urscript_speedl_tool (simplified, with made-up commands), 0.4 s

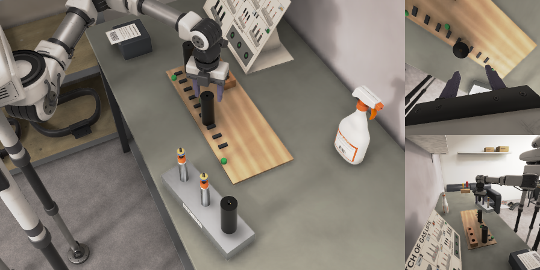R -26 1023 974, 0 100 0, 95 0 -31, 58. Base. Camera 1209, -3 78 63, 100 4 0

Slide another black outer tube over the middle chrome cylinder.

speedl(in_tool([0.091, -0.045, 0.072, 0.00, -0.01, 0.00]), a=5)
rq_move(122)
set_base([0.000, 0.000, 0.000])
